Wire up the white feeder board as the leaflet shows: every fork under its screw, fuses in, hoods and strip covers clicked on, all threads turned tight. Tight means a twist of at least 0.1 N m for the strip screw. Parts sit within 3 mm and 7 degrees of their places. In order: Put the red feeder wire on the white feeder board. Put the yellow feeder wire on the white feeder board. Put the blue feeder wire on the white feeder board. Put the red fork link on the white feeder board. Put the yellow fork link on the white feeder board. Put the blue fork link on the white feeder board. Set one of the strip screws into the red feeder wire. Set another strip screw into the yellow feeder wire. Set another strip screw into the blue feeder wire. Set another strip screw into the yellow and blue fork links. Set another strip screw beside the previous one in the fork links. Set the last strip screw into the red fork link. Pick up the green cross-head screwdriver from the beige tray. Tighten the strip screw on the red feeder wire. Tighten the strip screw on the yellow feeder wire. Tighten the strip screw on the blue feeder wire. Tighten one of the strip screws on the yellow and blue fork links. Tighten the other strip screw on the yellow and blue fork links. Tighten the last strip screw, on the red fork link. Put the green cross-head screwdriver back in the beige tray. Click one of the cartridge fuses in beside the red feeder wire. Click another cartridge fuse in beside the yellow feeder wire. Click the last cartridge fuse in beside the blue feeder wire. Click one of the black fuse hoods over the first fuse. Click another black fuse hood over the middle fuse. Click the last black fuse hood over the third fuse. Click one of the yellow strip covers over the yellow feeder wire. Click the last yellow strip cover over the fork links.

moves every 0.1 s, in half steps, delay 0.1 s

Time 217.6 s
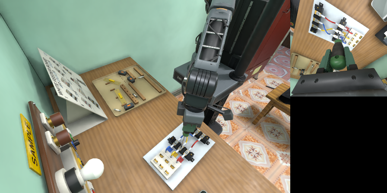C546 R542623331501600499474500403031e570543405

R503502502500616500500
R504502501500618500500
R503502500500618497500
R503502500500618497500
R503502500498618499500
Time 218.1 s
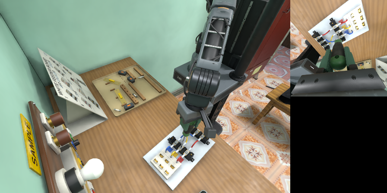C546 R542623331499600499403499474031e571542406

R504502498498618499500
R502502497498618499500
R502502497498616499500
R502502497498618499500
R501502496498618499500
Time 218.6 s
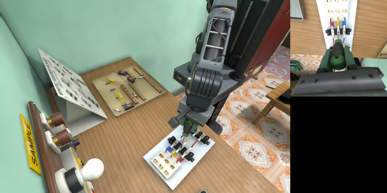C546 R543623331498600500431499573031e571542406

R501502496498616499500
R500502497498618499500
R500502497498618499500
R498502496498618499500
R498502496500618500500
